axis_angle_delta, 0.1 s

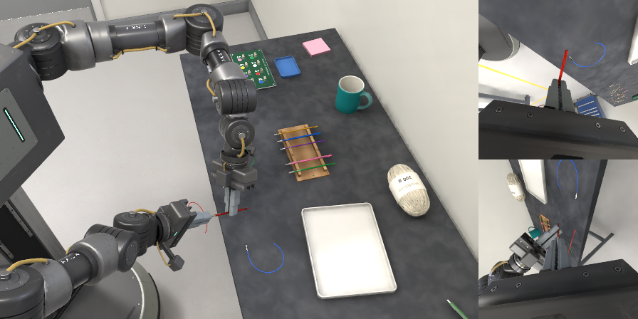R 512 165 151, 35 75 -57, -36 -46 -81, 2. L 544 238 103, 14 -49 -86, 93 -22 28, 3. Camera 857 -299 1081, -29 55 -78, 90 44 -3

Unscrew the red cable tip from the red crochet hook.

right position: 0.0 0.0 0.0; rotation: -0.02 0.02 -1.00 0.5; gripper: 2.8
left position: 0.0 0.2 -0.1; rotation: 0.94 -0.11 0.33 0.2; gripper: 0.0
